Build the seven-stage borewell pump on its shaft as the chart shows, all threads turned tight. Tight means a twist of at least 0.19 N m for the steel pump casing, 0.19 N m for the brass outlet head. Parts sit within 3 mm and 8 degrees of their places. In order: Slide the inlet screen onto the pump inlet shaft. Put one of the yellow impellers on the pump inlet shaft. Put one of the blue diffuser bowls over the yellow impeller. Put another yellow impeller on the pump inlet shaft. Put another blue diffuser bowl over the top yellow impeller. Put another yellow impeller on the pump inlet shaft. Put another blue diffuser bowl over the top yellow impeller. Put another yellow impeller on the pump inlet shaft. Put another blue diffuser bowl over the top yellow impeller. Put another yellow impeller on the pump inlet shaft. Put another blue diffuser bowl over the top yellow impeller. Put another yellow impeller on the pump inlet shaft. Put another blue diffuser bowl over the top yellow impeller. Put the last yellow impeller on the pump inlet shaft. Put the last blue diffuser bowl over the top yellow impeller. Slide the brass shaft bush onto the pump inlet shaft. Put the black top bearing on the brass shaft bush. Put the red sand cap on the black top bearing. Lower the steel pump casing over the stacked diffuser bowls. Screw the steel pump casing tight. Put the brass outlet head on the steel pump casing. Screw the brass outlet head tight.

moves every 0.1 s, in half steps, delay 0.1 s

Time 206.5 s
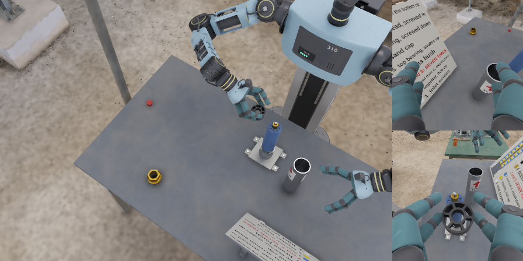C563 R546788416574551457450500414045t519469631i519531631m481532631r481468631e497788511 L594795345413550502502500600112t519566631i519434631m481434631r481566631e691798395

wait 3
Rm500490499r500510499
Rm500490498
R503500501
Rm500489498
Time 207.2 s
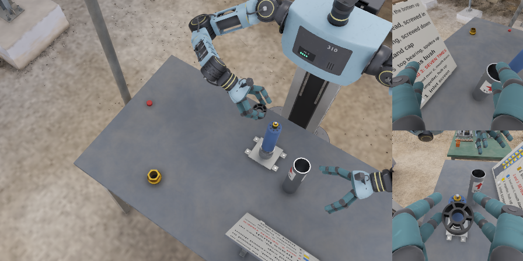C563 R546787417575550458451500413045t519469631i519531631m481532631r481468631e497789511 L594795345413550502502500600112t519566631i519434631m481434631r481566631e691798395

hold
Rr500511498
hold
Rm500489498
R511498498
R529500489r500512497
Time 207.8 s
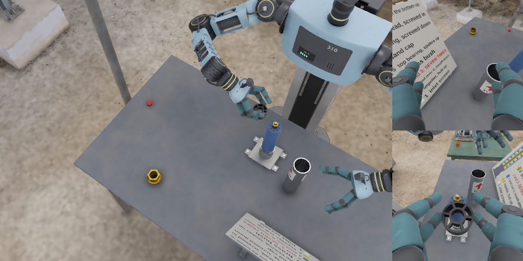C563 R547787417575550458451500413045t519469631i519531631m481531631r481468631e497789510 L594795345413550502502500600112t519566631i519434631m481434631r481566631e691798395

R544500479
R554500473m500488498
R559500470r500512498
R558504473
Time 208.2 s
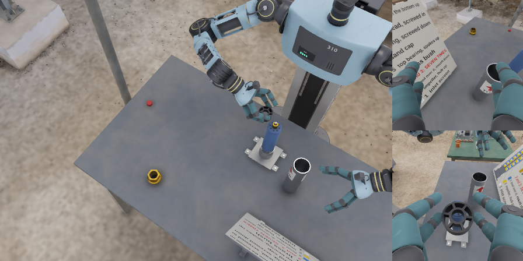C563 R553787413576550458451500413045t519469631i519531631m481532631r481469631e497790506 L594795345414550502502500600112t519566631i519434631m481434631r481566631e691798395

R547514477
R528528487r500513498
R512540497m500487498
R504548502
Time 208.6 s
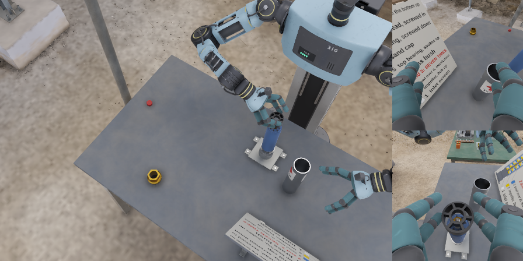C563 R561790409575550458451500413045t519469631i519531631m481531631r481469631e499793499 L594795345413550502502500600112t519566631i519434631m481434631r481566631e691798395

R500546504
R499538503500500500500
R499524503
Rr500514498
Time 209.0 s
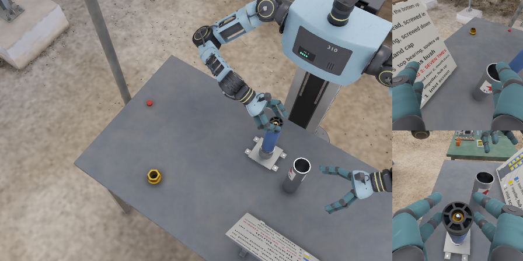C563 R562798409576550458451500413045t519469631i519531631m481532631r481469631e500795502 L594795345413550502502500600112t519566631i519434631m481434631r481566631e691798395

Rm500486498
hold
R501500502m500486497r500514497
hold
Rt500488500i500512500m500499499r500501499
Rt500487501i500513501m500503500r500497500
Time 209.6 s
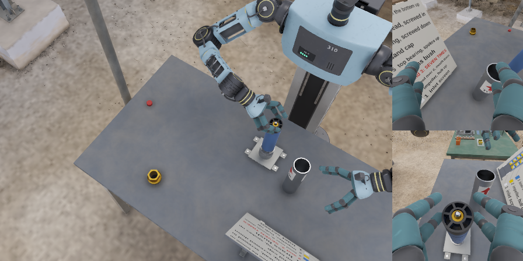C563 R562799409576550458451500413045t519469631i519531631m481531631r481469631e501796502 L594795345413550502502500600112t519566631i519434631m481434631r481566631e691798395

Ri500512500m500505499r500495499
Rt500495500m500506500r500494500
Rm500508500r500492500
Ri500501500m500508500r500492500
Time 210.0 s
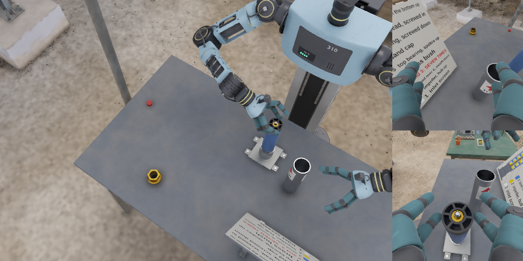C563 R562799409576550458451500413069t519457632i519542631m481535631r481465631e501796502 L594795345413550502502500600112t519566631i519434631m481434631r481566631e691798395

hold
Rm500504500r500496500
R496498505
R493498507
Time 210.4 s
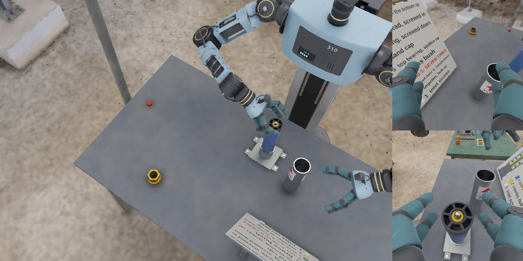C563 R562799409576550458451500413071t519456631i519544631m481543631r481457631e501796502 L594795345413550502502500600112t519566631i519434631m481434631r481566631e691798395

R477496517
R456492528
R432490538500502500500
R415492544500506500500
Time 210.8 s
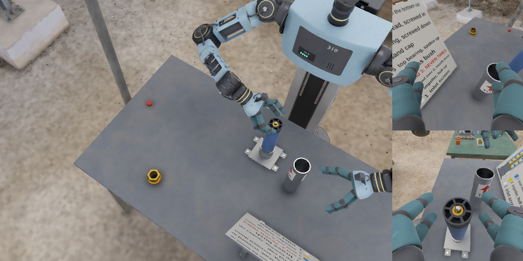C563 R558799411576550458451500413071t519456631i519544631m481544631r481456631e500795505 L594795345413550502502500600112t519566631i519434631m481434631r481566631e691798395

R402502540500514500500
R393514532500526500500
R386526525500536500500
R382532520500542500500
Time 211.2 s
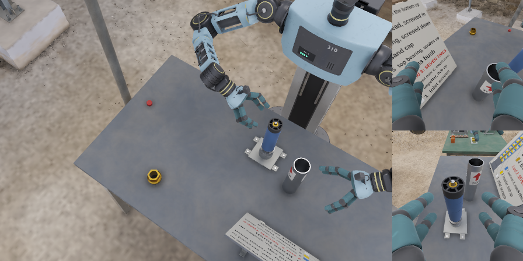C563 R542799417572550452445500417071t519456631i519544631m481544631r481456631e498790518 L594795345413550502502500600112t519566631i519434631m481434631r481566631e691798395

R383536517500544500500
R385536516500546500500e504452563
R386536515501546502500e504452554
R386536515501546502500e504456545
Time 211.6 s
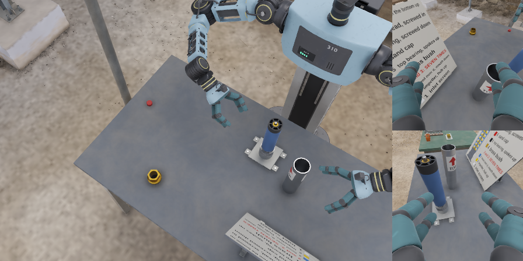C563 R521805419558549435425500433071t519456631i519544631m481544631r481456631e499783531 L594794345413550502502500600112t519566631i519434631m481434631r481566631e690798395

R386536515501546502500e504460536
R387536517500546500500
R389538523500546500500
R392538528498546501500
